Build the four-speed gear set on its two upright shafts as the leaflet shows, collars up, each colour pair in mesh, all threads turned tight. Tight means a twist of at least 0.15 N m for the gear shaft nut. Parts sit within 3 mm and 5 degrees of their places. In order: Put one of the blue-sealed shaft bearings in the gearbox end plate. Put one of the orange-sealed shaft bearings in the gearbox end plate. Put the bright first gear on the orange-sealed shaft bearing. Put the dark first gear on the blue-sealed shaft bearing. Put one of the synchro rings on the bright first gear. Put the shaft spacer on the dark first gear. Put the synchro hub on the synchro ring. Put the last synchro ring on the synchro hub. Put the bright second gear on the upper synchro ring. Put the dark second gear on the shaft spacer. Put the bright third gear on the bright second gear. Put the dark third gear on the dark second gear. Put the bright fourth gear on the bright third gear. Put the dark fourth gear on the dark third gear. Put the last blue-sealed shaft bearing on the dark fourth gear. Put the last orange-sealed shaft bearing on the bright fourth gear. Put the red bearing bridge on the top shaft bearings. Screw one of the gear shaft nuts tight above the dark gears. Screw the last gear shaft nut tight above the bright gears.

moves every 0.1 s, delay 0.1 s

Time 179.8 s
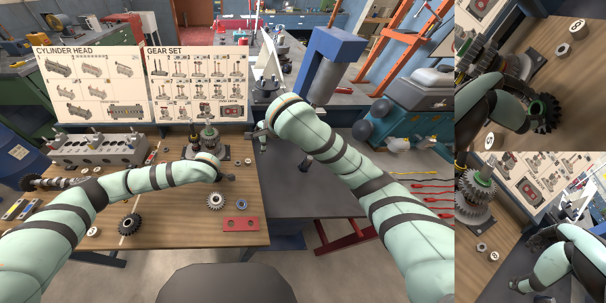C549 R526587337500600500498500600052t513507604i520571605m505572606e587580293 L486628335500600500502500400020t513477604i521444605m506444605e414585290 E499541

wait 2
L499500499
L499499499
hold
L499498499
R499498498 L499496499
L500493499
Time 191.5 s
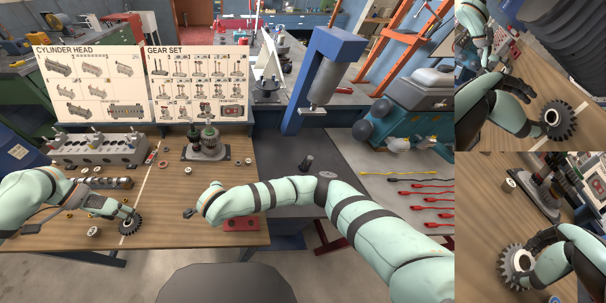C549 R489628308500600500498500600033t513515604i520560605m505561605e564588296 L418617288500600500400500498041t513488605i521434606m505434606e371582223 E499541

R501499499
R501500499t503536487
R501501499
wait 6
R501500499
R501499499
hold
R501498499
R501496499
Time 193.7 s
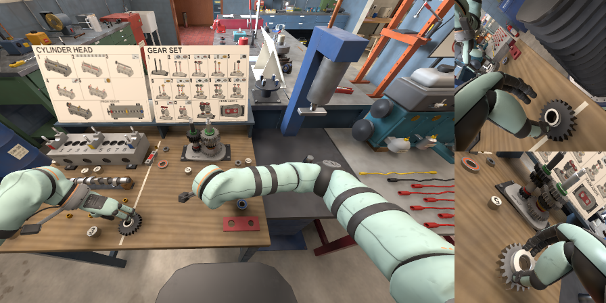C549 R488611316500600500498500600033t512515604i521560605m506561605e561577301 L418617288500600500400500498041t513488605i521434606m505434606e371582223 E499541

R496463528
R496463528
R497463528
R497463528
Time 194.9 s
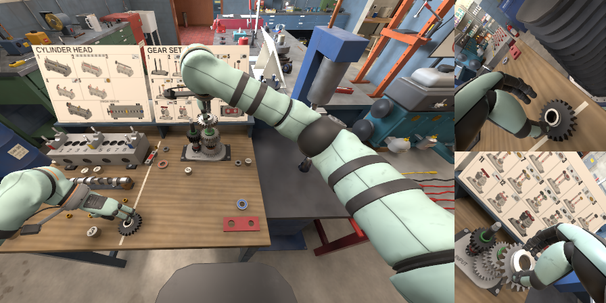C549 R481572359501600498498502600033t513515604i521560605m506561605e545551307 L418617288500600500400500498041t513488605i521434606m505434606e371582223 E499541

R499505522
R500503511
R501500501
hold
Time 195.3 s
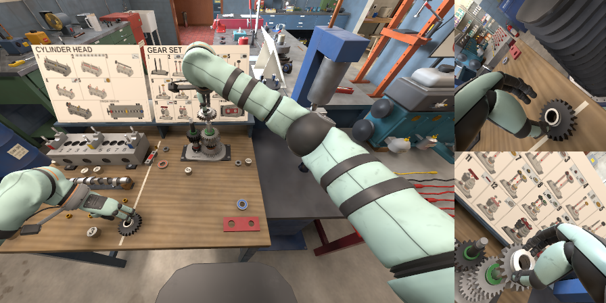C549 R480574368501600499498501600033t514515604i521560605m506561605e542550306 L418617287500600500400500498041t513488605i521434606m505434606e371582222 E499541

hold
R502503500 L501506499
R503508500 L501513499
R502510499 L501515499500499500500
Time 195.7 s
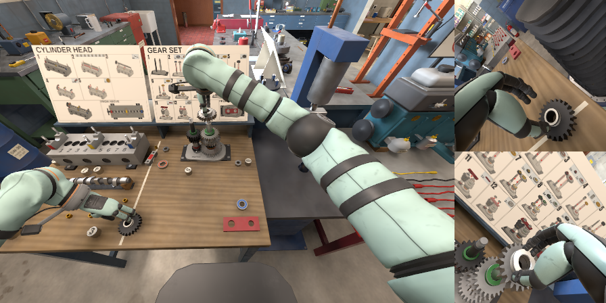C549 R480576368501600500498500600033t514515604i521560605m506561605e542552306 L418619288500600500400500498041t513488605i521434606m505434606e372584222 E499541

R502509499 L501513499
R501508498 L501510499
R501508498 L501509498
R501508498 L501508498
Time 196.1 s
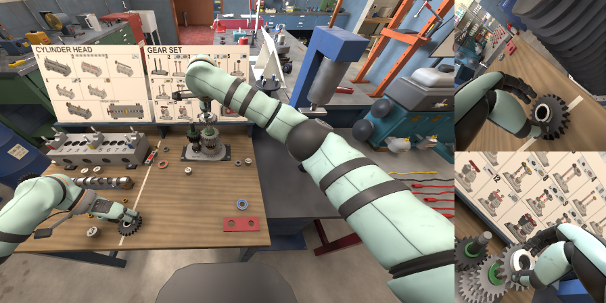C549 R480581368501600500498500600033t514515604i521560605m506561605e543555306 L418625287501600500400500498041t513488605i521434606m505434606e374588221 E499541

R502508498 L500507499
R502511499 L500504499500500501500
R501514500 L501500499
R501517499 Lt500499500
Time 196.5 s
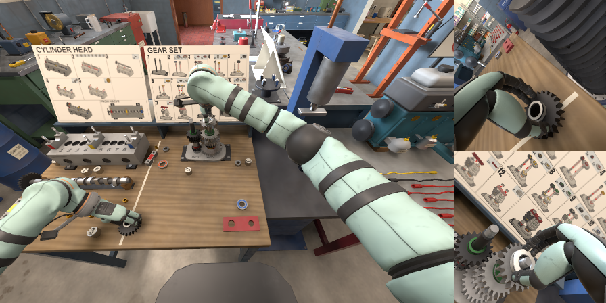C549 R480587368501600500498500600033t514515604i521560605m506561605e543558305 L418628287500600500400500498041t513488605i521434606m505434605e374589221 E499541

R501517499
R501510499 Lm501500500
Li499500500
hold
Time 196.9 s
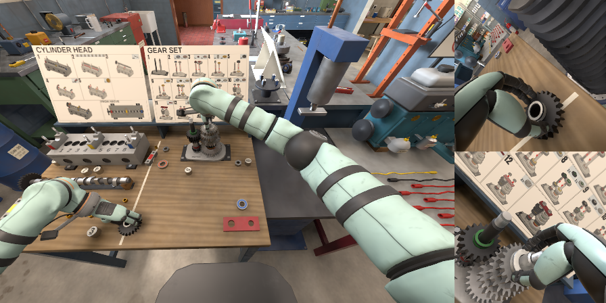C549 R480593368501600500498500600033t514515604i521560605m506561605e543561305 L418628288500600500400500498040t513487605i520434606m506434605e374589221 E499541

hold
R501499499t501519496i498491498m500491498 L501499500t500495500i500506500m500505500
Rt501500500i500500501m500499500
Rt500499500i500501500m500501500 L500499500t500495500i500506500m500505500
Rt500499500i500501500m500501500 Lt500495500i500507500m500505500
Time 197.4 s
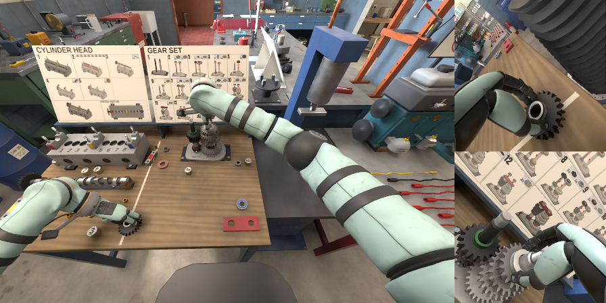C549 R480593369501600500498500600037t514513605i521562606m506562605e543561305 L418628288500600500400500498031t513483605i520438606m506439605e374589221 E499541

Rt500499500i500502500m500502500 Lt500496500i500507500m500505500
Rt500498500i500503500m500503500 Lt500496500i500507500m500505500
Rt500493499i500509499m500509499 Lt500501500i500508499m500505500
Rt499494500i500511499m500508500 Lt500494499i499505499m500503499
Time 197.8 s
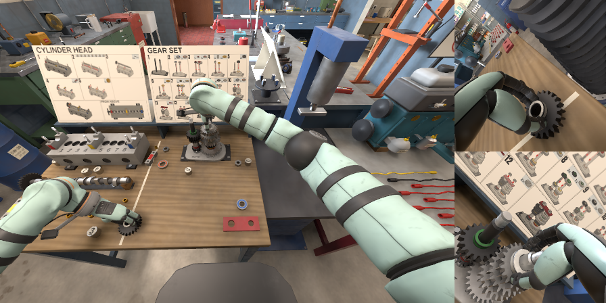C549 R480593369501600500498500600043t514510604i521565606m506567605e543561305 L418628288500600500400500498024t513481605i520444606m506443606e374589221 E499541

Rt499496500i499510499m500505500 Lt501479494i498511496m499509496
Rt499500500i499503500 Lt503466486i497515494m499513493
R501498499t500501500i500499500 Lt504464484i498518493m499515493
R501497499 Lt504464484i498519493m499516493
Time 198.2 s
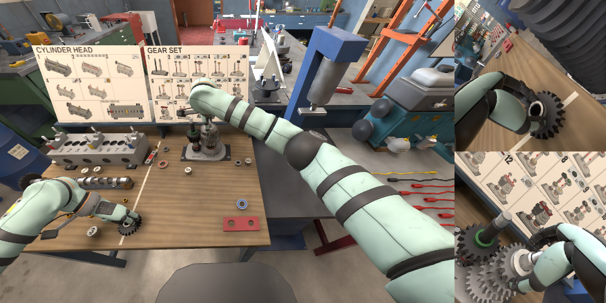C549 R481593369501600500498500600053t513507604i520573605m506571605e543561305 L418628288500600500400500498020t513478604i520445605m505445605e374589221 E499541

L501500499t503465484e503505500
R501497499 L501501499
R501497499
hold
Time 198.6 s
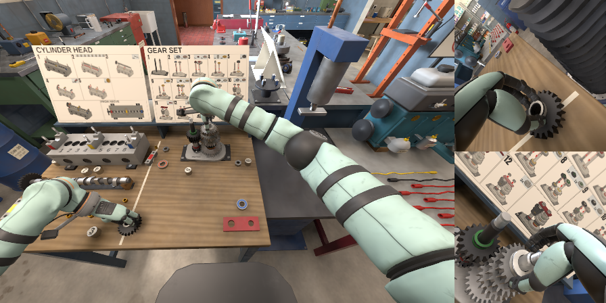C549 R480593369501600500498500600052t513507604i520572605m506571605e543560305 L418628288500600500400500498020t513478604i522446605m504446605e375590221 E499541

hold
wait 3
R501485498
R502472497500499500500 L501500499
R504469493500496500500 L501499499
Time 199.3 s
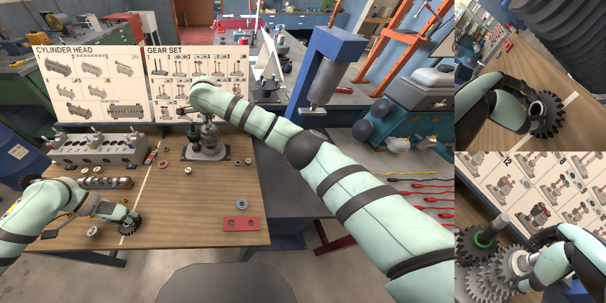C549 R480589368501600500498500600052t513507604i520572605m506571605e543558306 L418628288500600500400500497020t513478604i522446605m504446605e375590221 E499541

R508472486500492500500 L501498499
R512476478500487500500 L501496499
R515483472500483500500 L502493499
R517490470500482500500 L503485500t505466484i495519492
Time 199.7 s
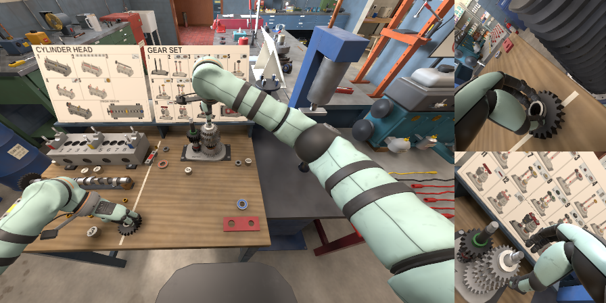C549 R484578361501600501483499599052t513507604i520572605m506571605e554558307 L418627288500600500400500498019t511477604i523446605m504445605e375589221 E499541

R517496470499482500500 L503478503
R516504471499481500500 L507473510500495500500
R514512472499481500500 L511472517500489500500
R514518473499481500500 L516473525500485500500t508466484i494520492m500517492
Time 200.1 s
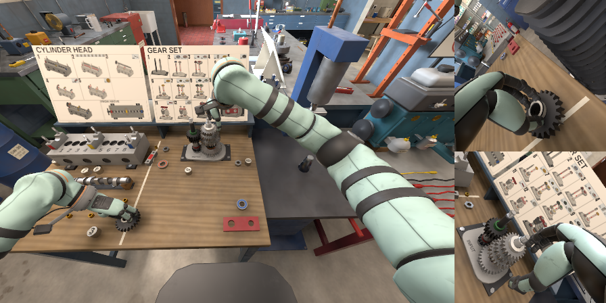C549 R490578349500600502456499590052t513507604i520572605m506571605e567565305 L420618291500600500400500492019t510477604i523446605m504445605e371584226 E499541

R514522474499481500500 L519473530501483500500e501498529
R514524474499481500500 L521473532501483499500
R514524473499481500500 L521473532501483499500
R514524473499481500500 L520473532501482500500
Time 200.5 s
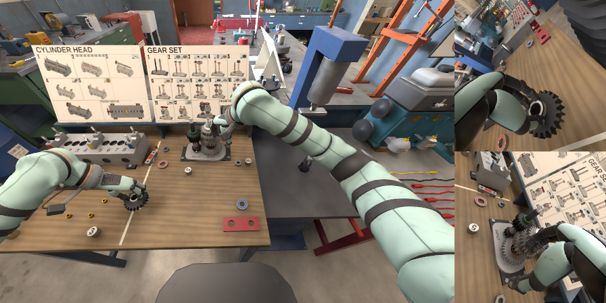C549 R496588337500600502432499573052t513507604i520572605m506571605e578575299 L428608305500600500405500467019t513477604i522445606m503446605e372581240 E499541

R514524473499482500500 L520472532501482500500e506492536
R514524474499481500500 L521471533501482499500e509492538
R514524474499481500500 L521471533501482499500e511489539
R514524474499481500500 L521471533501482500500e512487539
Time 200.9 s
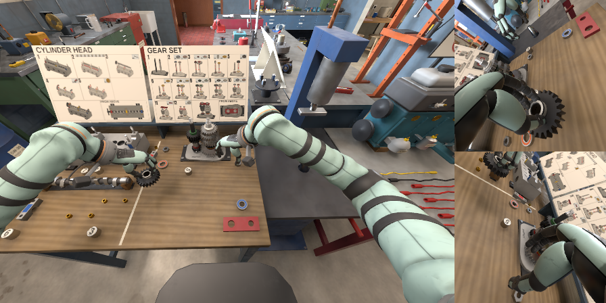C549 R501599326500600501414499551052t513507604i520572605m506571605e587585290 L436597320500600500418500443019t513478604i521445606m503446605e375577257 E499541

R513524473499481500500 L521471532501482500500
R513523474499482500500 L521471532501482500500
R514523474499482500500 L521471533501483500500
R514523474500481500500 L521474534501482499500
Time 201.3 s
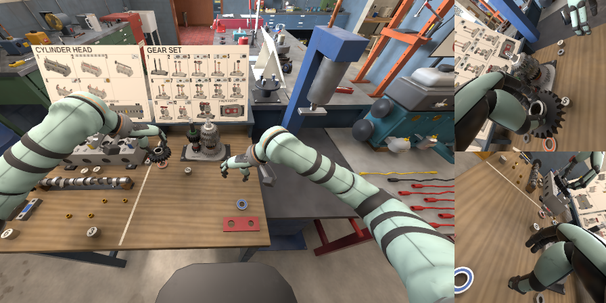C549 R507610315499600501403499525052t513507604i520572605m506571605e594591281 L445585334499600500436499423019t513478604i521445606m503446605e382568274 E499541

R512522476500482500500 L522477535501482499500e528487536
R510517480499486499500 L523481536501482500500e533489535
R508512485499490499500 L524484538501481500500
R504506491500494500500 L523489537501482500500t504466484i495522491m501515492
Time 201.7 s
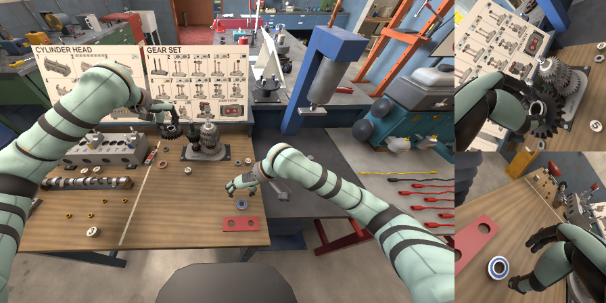C549 R512619306500600500400500501052t513507604i520572605m506571605e597595275 L454577351500600499460499408019t514478604i521445606m503446605e395562289 E499541

R501501496 L522494535501484501500
L518496529501487501500
L513497520502490500500i501521492
L507497509
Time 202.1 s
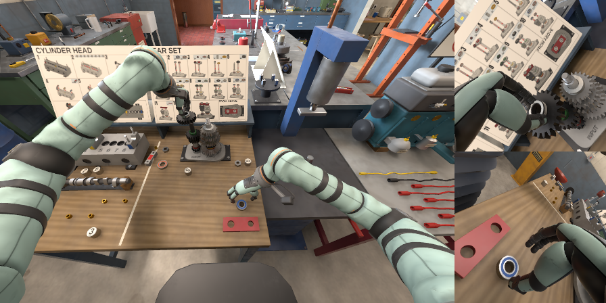C549 R512620304500600500400500498052t513507604i520572605m506571605e597595274 L463575365500600499481499402020t517478604i514444606m503447605e408558297 E499541

L502497501501498500500t499465484m501514493
hold
Lt498466484i501521492
hold
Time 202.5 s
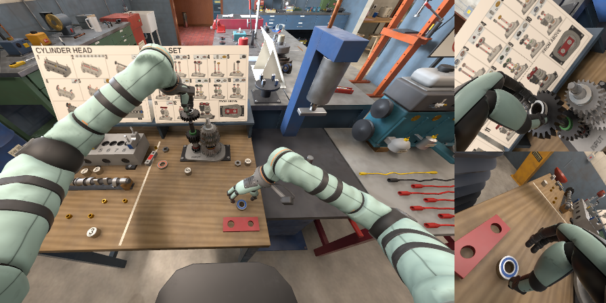C549 R512620304500600500400500498052t513507604i520572605m506571605e598595274 L464575367500600500485500401020t516478604i516444606m504447605e409558298 E499541

hold
R500499499
Li497521491
hold
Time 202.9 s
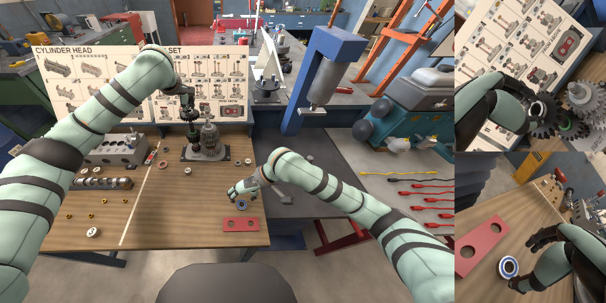C549 R512620304500600500400500498052t513507604i520572605m506571605e597595274 L464575367500600500485500401019t510477604i520445606m504445605e409558297 E499541

hold
R500506498 L499503500
R500513498e496511493 L498509501
R500514498e495511492 L498510500
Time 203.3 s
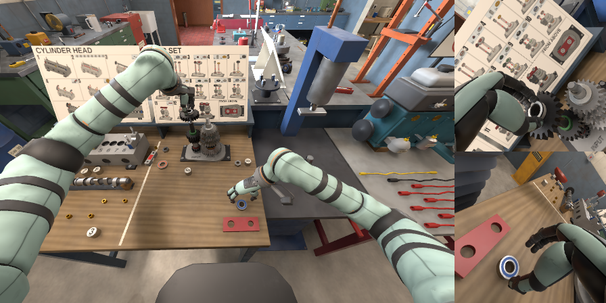C549 R512623304500600500400500498052t513507604i520572605m506571605e597597273 L464577368500600500484500401019t508477604i520445605m504445605e409560297 E499541

R500513498 L500509498
R500510499500501499500 L500509498t508466485
R500509498 L500510498
R500508499500500500500 L500509498
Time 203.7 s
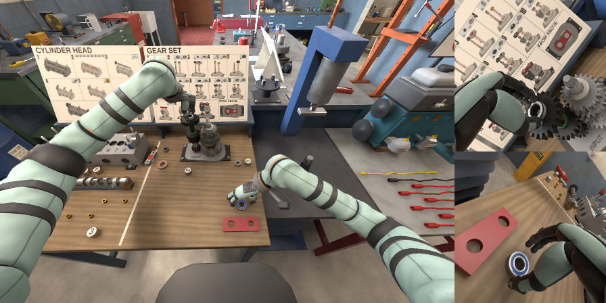C549 R512629304500600500400500498052t513507604i520572605m506571605e596600270 L463582368500600500485500401019t509478604i520445605m504445605e408563296 E499541

R500507499 L500509498
R500503499 L500509498
R500500499 L500509498
L499505498t508466484
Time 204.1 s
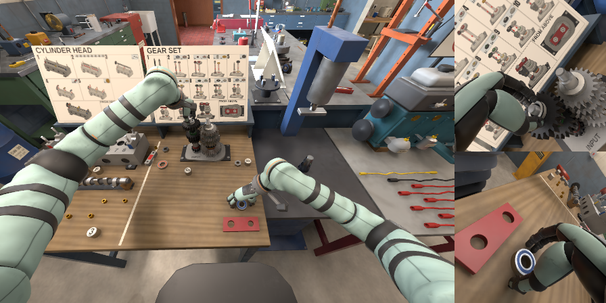C549 R512631304500600500400500498052t513507604i520572605m506571605e596601269 L463587367500600500484500401020t510478604i520445605m504445605e408566295 E499541

hold
L500497499
hold
hold
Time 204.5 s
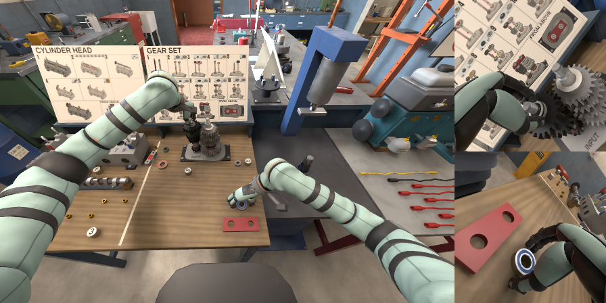C549 R512631304500600500400500498052t513507604i520572605m506571605e596601269 L463589367500600500484500401020t511478604i520445605m504446605e408566295 E499541

L500499499500499500500
L500501499500498500500
L500503498
L500503498
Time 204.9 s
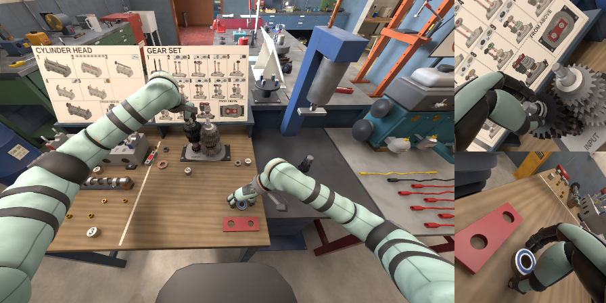C549 R512631304500600500400500498052t513507604i520572605m506571605e596601269 L463590368500600500486500401020t512478604i519445605m504446605e408567295 E499541

L500502499
L500502499
L500503498
L500503498
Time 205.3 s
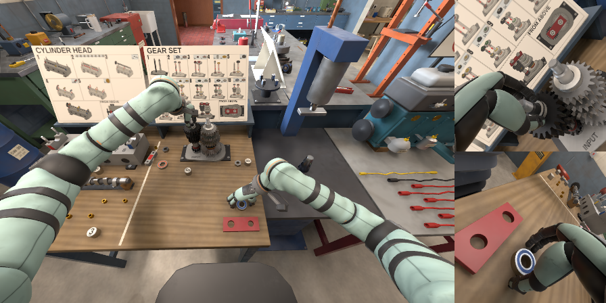C549 R512631304500600500400500498052t513507604i520572605m506571605e596601269 L463592367500600500486500401020t512478604i519445605m504446605e408568295 E499541

hold
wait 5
L500497498
hold
hold
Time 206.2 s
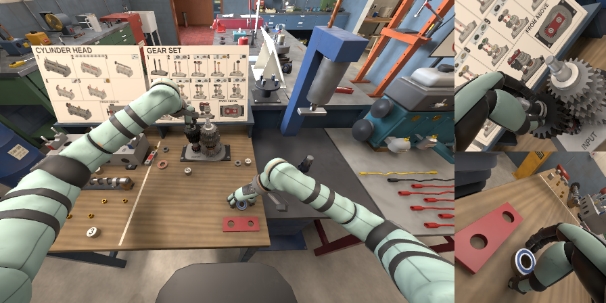C549 R512631304500600500400500498052t513507604i520572605m506571605e596601269 L463593367500600500486500401020t512478604i519445605m504446605e408569294 E499541

R501498499t500506500i500493500m500494500 Lt503481495i498511497m500508497
Rt500512500i500488500m500489500 Lt499500500i500501500m500501500
Rt500512500i500487500m500488500 Lt500501500i500499500m500499500
Rt500511500i500488500m500488500 L500496498t500501500i500499500m500498500
Rt500502499i499500500m500499499 Lt500501499i500498499m500498499
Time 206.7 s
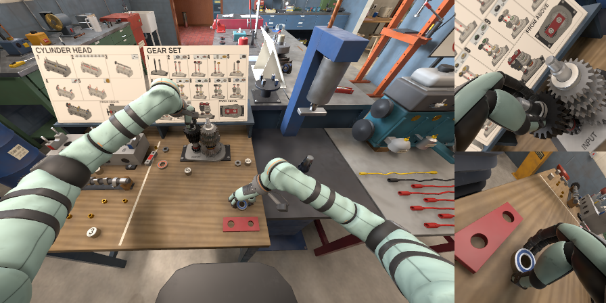C549 R512631304500600500400500498034t513515605i521562605m506562606e596601269 L463593367500600500486500401024t512480605i520443606m504444606e408568294 E499541

Rt501511498i499498499m499497498 L500497499t500502499i500498499m500498499
Rt502519495i498495498m499494497 Lt500507500i500492500m500492500
R500499499t502520495i499491498m499492497 Li500492500m501492500
Rt501520495i499489498m500489497 Lt501504500i500495500
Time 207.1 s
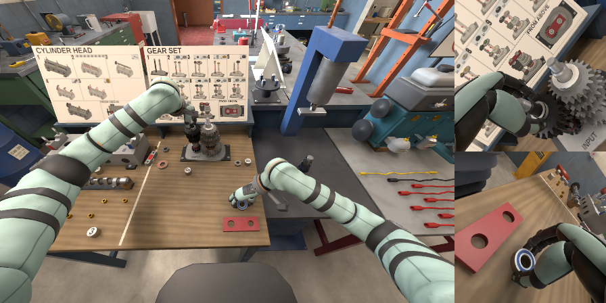C549 R512631304500600500400500498033t513517604i520562605m505562605e596601269 L463592367500600500486500401033t512484604i520437606m504439605e408568295 E499541

Ri499488498 Li500499500m501498500
hold
hold
R500489500 L499485498t500503500i500498500m500497500
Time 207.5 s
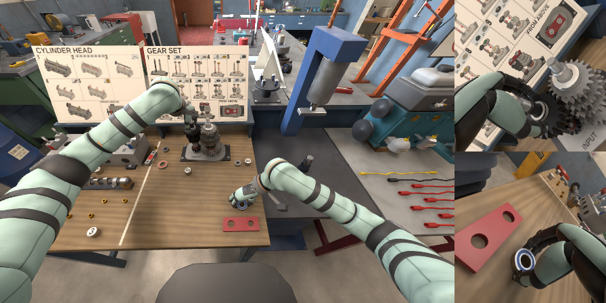C549 R512631304500600500400500498032t513517604i520561605m505561605e596601269 L463593367500600500486500401039t513486604i520435606m505435605e408568295 E499541

R498479502500501500500 L497474497
R494474507500504500500 L489478493500499500500
R489473512500508500500e491491518 L478489487500497500500
R483471519500513500500e484491522 L467506482500496500500
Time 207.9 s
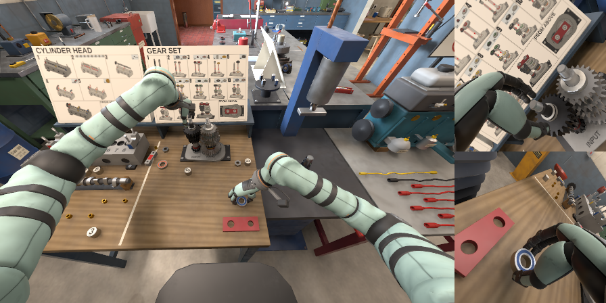C549 R510623307500600500400500503032t513517604i520561605m505561605e594597275 L460585365500600500487500401044t513489604i520433605m505432605e403564293 E499541

R478469526500516500500 L461520480500496500500
R476468529501518500500 L461529480500496500500
R476468529501518500500 L465535482499496500500
R477468530501518501500 L469539483499496500500
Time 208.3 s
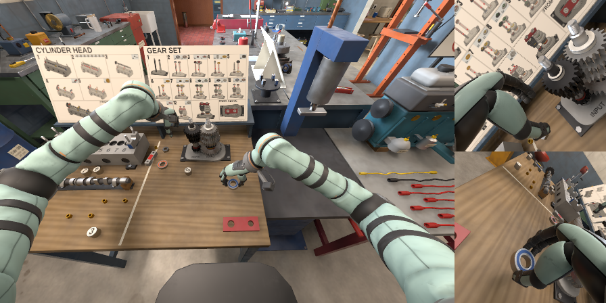C549 R501610318500600500404501527032t513517604i520561605m505561605e585589288 L444595357500600501494501400044t513489604i520433605m505432605e390571281 E499541

R477469530501518501500 L473541485500496500500e485522473
R477469529501518500500 L476539486500496500500e489521475
R477468529501518500500 L479534488500496500500
R478468529501518500500 L484526490500497500500
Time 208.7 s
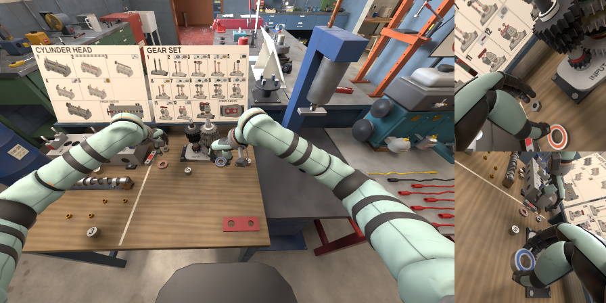C549 R491597332500600500415501552032t513517604i520561605m505561605e573578298 L432613351500600500500500400044t513489604i520433605m505432605e384579270 E499541

R478468529501518501500e466476516 L489518493500498500500
R477471530501518501500 L495508496
R476474531501518500500 L499501498
R476478532501518500500
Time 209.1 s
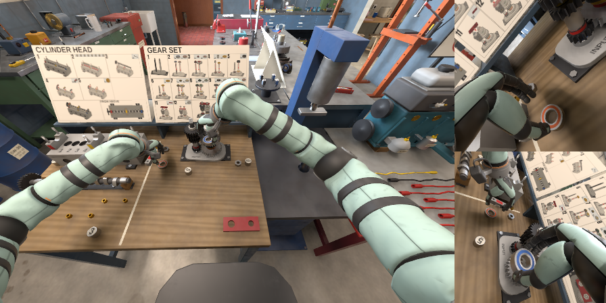C549 R480584346500600499432501573032t513517604i520561605m505561605e558566305 L428620349500600500502500400044t513489604i520433605m505432605e382581266 E499541

R475482533501518501500
R475488532502517500500
R477492530502516500500
R481495525502513500500
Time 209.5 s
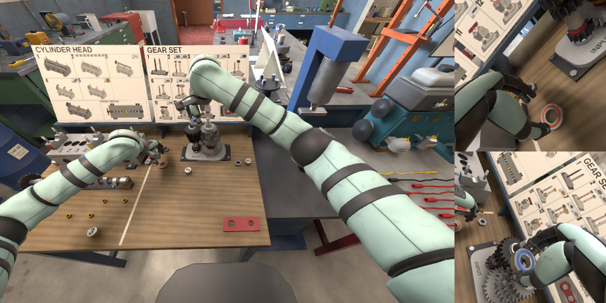C549 R469578360500600499454501589032t513517604i520561605m505561605e539555305 L428620349500600500502500400044t513489604i520433605m505432605e382581266 E499541

R487498518502509500500
R495499508
hold
R502499499
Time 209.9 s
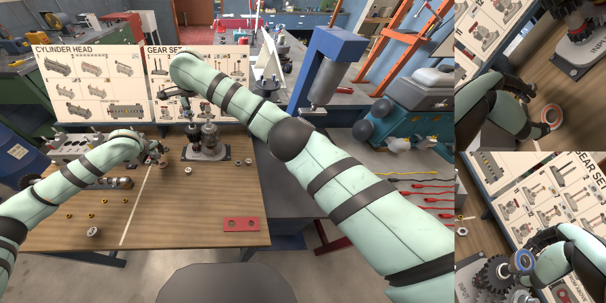C549 R464577367500600500464500593032t513517604i520561605m505561605e532550303 L428620349500600500502500400044t513489604i520433605m505432605e383581266 E499541

hold
hold
hold
hold
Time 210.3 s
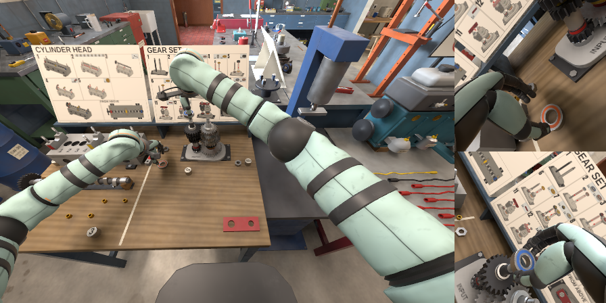C549 R464577367500600500464500593032t513517604i520561605m505561605e531551303 L428620349500600500502500400044t513489604i520433605m505432605e383581266 E499541

R503498498
hold
hold
R502498498500501500500
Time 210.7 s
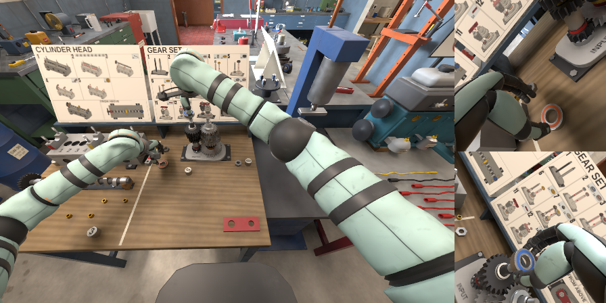C549 R464577367500600501463500593032t513517604i520561605m505561605e532551303 L428620349500600500502500400044t513489604i520433605m505432605e383581266 E499541

hold
hold
R502504499 L501503499t500505500i500494500m500495500
R502509499 L501508499
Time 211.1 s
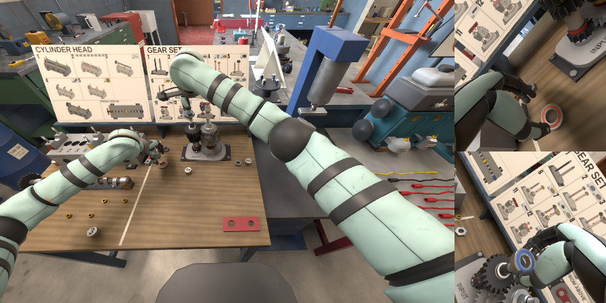C549 R464578367500600501464500593032t513517604i520561605m505561605e532551303 L428620349500600500502500400044t513489604i520433606m505432605e383581266 E499541

R502511499 L501510499
R501510498 L501510499500500501500
R501510498 L501508499
R501510498 L502506499
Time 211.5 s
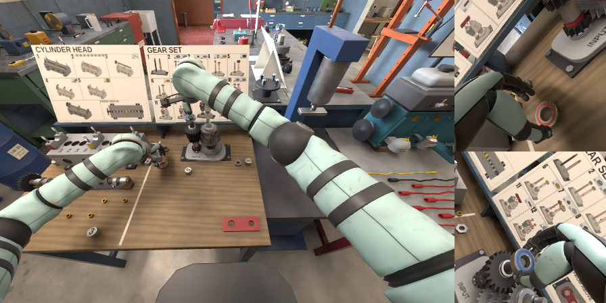C549 R464583367500600500464500593032t513517604i520561605m505561605e532554303 L428625349500600500502500400054t512494604i520427606m505427605e384583266 E499541

R501509498 L502506499
R502508498 L501505499500500500500
R502509498 L501504499
R501509498 L501505499
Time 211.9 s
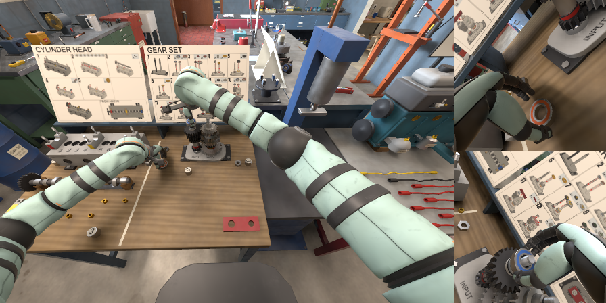C549 R464588367500600500464500593032t512517604i520561605m505561605e533557302 L428629349500600500502500400054t512494604i520427605m505427605e384585265 E499541

R501505498 L501505499
L501504499
hold
hold
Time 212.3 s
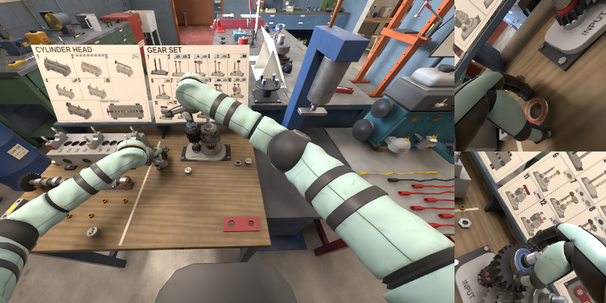C549 R464591367500600500464500593032t512517604i520561605m505561605e533558302 L428631349500600500502500400054t512494604i520427605m505427605e385586265 E499541

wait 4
L501498500
Rt503520495m500490497
hold
hold
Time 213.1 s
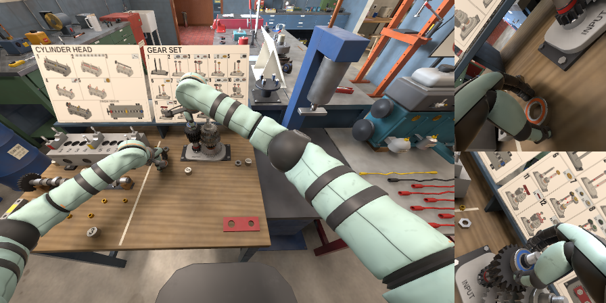C549 R464591367500600500464500593032t513517604i520561605m506561605e533558302 L428631349500600500502500400054t512494604i520427605m505427605e385586265 E499541

Rt501510498i499494499m500495499 L501498498t500493500i500505500m500506500
Rt499500500i500499500m499500500 L501498497t500487500i500510500m500511500
R501497498t500499500i500501500m500501500 Lt500487500i500511500m500512500
Rt500499500i500502500m500502500 Lt500489500i500512500m500512500
